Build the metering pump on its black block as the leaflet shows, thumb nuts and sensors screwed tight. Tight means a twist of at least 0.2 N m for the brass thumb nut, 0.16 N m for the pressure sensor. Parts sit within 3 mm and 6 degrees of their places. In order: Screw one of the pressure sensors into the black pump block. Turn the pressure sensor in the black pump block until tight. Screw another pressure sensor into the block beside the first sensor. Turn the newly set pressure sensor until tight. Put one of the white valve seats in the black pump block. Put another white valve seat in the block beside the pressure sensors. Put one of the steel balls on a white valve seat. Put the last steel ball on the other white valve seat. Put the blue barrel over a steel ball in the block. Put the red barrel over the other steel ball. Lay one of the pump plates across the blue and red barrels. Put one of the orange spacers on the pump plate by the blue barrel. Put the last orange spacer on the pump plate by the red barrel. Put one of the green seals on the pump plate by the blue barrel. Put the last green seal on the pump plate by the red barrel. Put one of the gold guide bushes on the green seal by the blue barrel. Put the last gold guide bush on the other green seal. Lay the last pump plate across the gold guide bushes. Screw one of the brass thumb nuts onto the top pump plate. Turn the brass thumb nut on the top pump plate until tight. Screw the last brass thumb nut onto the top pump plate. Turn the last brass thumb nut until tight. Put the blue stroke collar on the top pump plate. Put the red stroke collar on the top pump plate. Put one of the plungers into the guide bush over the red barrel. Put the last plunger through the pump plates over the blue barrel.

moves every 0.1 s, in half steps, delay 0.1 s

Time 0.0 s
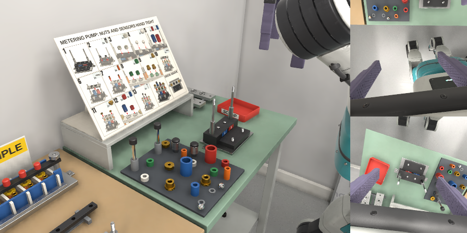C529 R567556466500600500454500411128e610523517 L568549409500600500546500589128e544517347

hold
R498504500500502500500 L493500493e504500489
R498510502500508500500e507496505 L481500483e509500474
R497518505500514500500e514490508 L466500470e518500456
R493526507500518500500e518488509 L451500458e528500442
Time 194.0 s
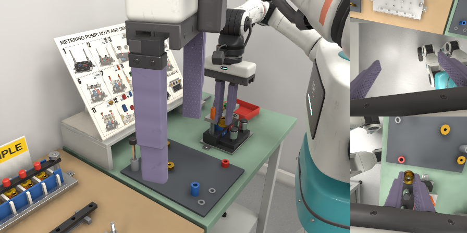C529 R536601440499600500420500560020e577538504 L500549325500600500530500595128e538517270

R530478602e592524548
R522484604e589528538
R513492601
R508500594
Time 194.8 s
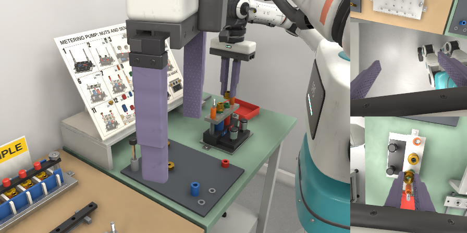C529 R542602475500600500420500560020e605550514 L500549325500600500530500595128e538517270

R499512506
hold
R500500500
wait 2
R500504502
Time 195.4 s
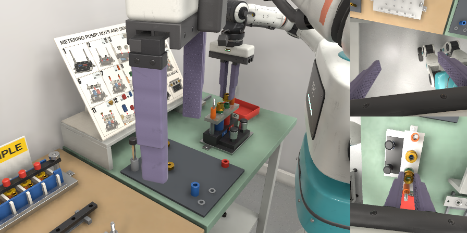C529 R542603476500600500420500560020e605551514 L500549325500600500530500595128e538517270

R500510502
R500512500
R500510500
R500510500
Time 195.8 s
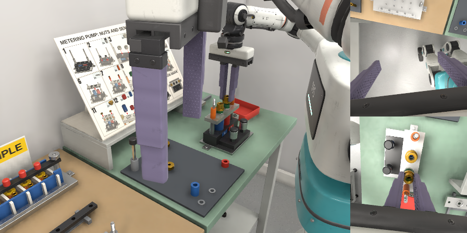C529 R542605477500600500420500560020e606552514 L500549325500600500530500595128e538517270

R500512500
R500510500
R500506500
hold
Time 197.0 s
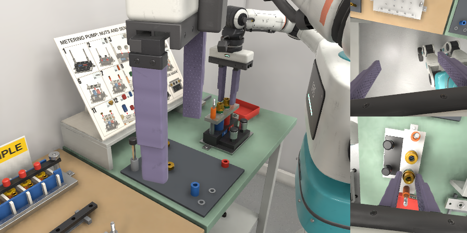C529 R542608476500600500420500560034e606552514 L500549325500600500530500595128e538517270

hold
hold
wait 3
R500484500
R500464500
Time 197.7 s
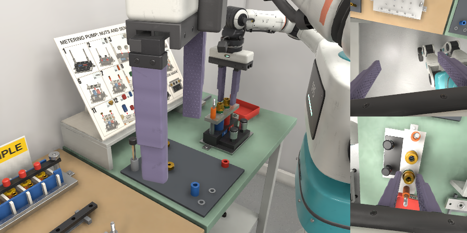C529 R542606477500600500420500560033e606552514 L500549325500600500530500595128e538517270

R499446504500502500500
R498438513500508500527e497478496
R498448531500520500500e506480497
R495464548500530500500
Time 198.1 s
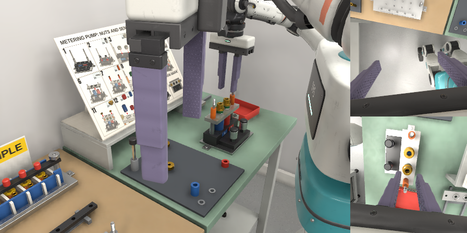C529 R542594480500600500425500566033e606548514 L500549325500600500530500595128e538517270

R492478556500536500500
R490488557500536500500
R488494553500536500500
R487498551502536500500
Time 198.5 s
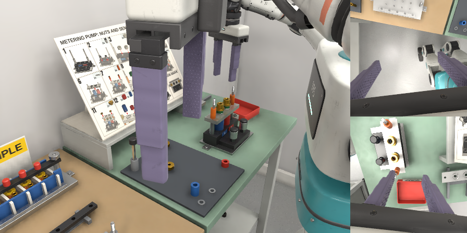C529 R540591492500600499446500584060e608549514 L500549325500600500530500595128e538517270

R486502554502534500500
R486504556500534500500
R486504556500536500500
R484506554502536500500
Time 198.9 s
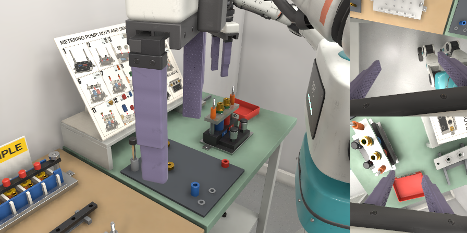C529 R537591505500600499470501596060e607549514 L500549325500600500530500595128e538517270

R481510552502534500500
R479512553502534500500
R477514551502534502500
R474516548502534502500
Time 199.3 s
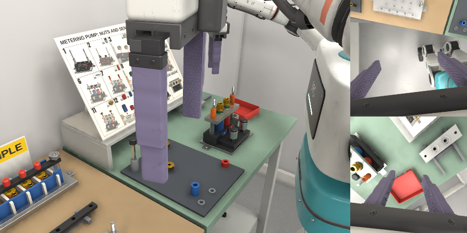C529 R533594516500600500497500600060e604550514 L500549325500600500530500595128e538517270

R472518544502536500500
R467522543500536500500
R465526543500534502500e473494495
R465528541502534502500
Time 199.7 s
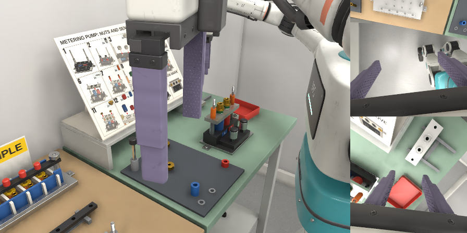C529 R526599526500600499524501597060e598549513 L500549325500600500530500595128e538517270

R462534538502536502500
R458542534502536500500
R457550531502532500500
R460558524502528502500
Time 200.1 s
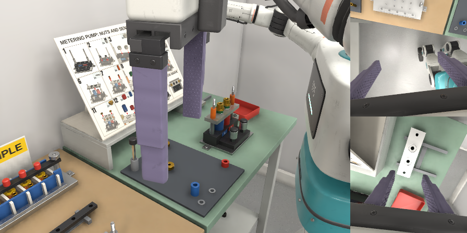C529 R518608534501600499549500587060e588550511 L500549325500600500530500595128e538517270

R468560516502522502500
R477554506500514502500
R486542501500506502500
R494528499
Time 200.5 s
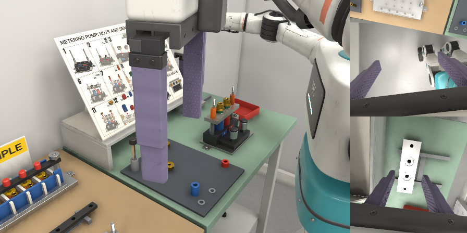C529 R512620536500600499560500580060e582554510 L500549325500600500530500595128e538517270

R498514500
hold
hold
hold
R502510500
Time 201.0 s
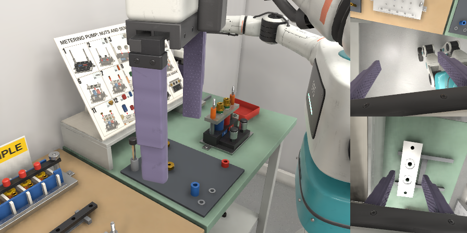C529 R512622536500600500559500580060e582555510 L500549325500600500530500595128e538517270

R502522500
R500532500
R498534500
R500532500
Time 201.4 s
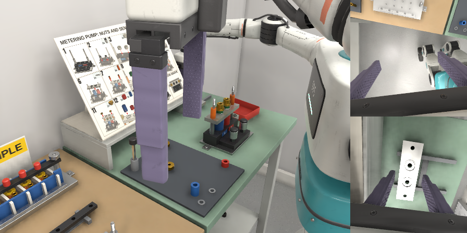C529 R512628536500600500559500580060e582557510 L500549325500600500530500595128e538517270

R500528500
R500522500
R500516500
R500512500
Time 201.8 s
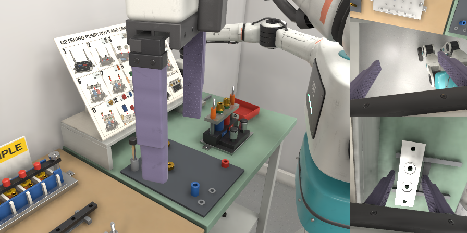C529 R512633536500600500559500580060e582559510 L500549325500600500530500595128e538517270

R500508500
R500504500
hold
R500500500500500500460
R500500500500500500460
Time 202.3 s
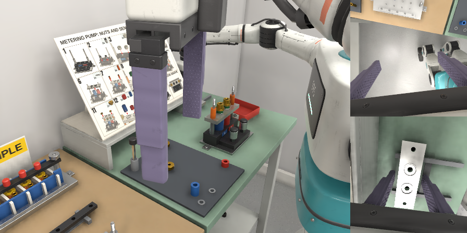C529 R512634536500600500559500581060e582560510 L500549325500600500530500595128e538517270

R500500500500500500460
R500500500500500500460
R500500500500500500490
R500500500500500500490
R500500500500500500490
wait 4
R502484500
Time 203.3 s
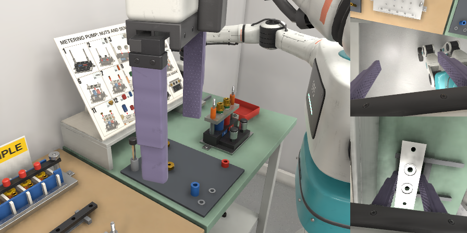C529 R512634536500600500559500581046e582560510 L500549325500600500530500595128e538517270

R504466501
R511444504500496500500
R519428503500492500500
R533418494500484500500e538464509
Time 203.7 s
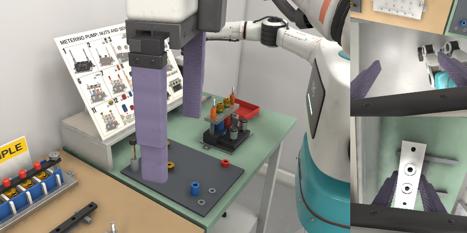C529 R514625537500600500558500582046e585556511 L500549325500600500530500595128e538517270

R546414483500476500500
R552422474500472500500
R553434468500468500500
R550448464498464498500
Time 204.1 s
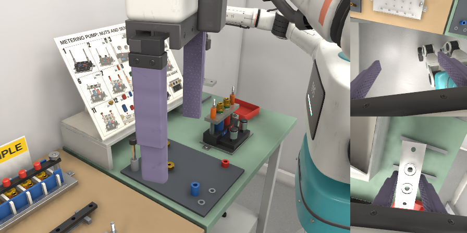C529 R524608533499600501541499591046e598551513 L500549325500600500530500595128e538517270

R545456459498464498500
R540462456500466498500
R536466453500466498500
R531472449498464498500
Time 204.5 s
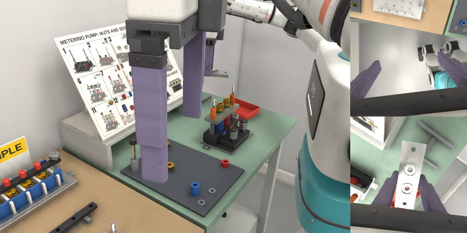C529 R533599525499600501519499598046e605551514 L500549325500600500530500595128e538517270

R526476446498464498500
R522478445498466498500
R520480445500466500500
R518482446500466500500
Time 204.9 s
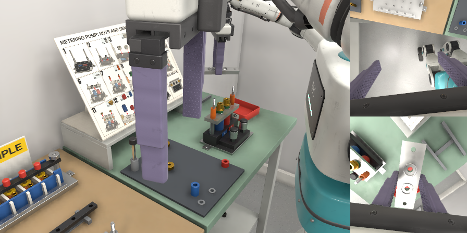C529 R539593511500600500488500599046e610551514 L500549325500600500530500595128e538517270

R517484448498466498500
R512488447498464498500
R510490445500464500500
R508490444500466500500
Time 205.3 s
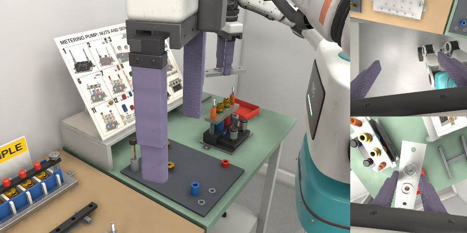C529 R542591499500600500462500592046e610551514 L500549325500600500530500595128e538517270

R503492442498466500500e487482496
R497496442498466498500e483482497
R495496440500466500500
R493500440500468500500
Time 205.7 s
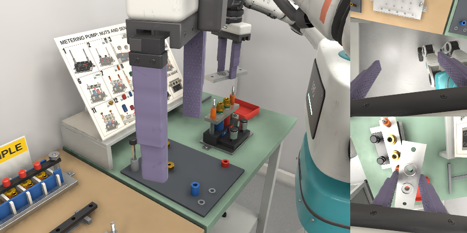C529 R542589486500600500439500579046e606547514 L500549325500600500530500595128e538517270

R492502445498470500500
R491504453498474500500
R491508463500480500500
R493510473500486500500
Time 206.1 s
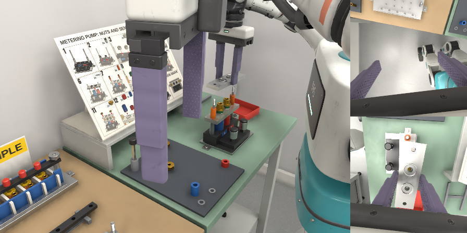C529 R540590475500600500423499564046e600545513 L500549325500600500530500595128e538517270

R495510483500492500500
R497506493
R500502498
hold
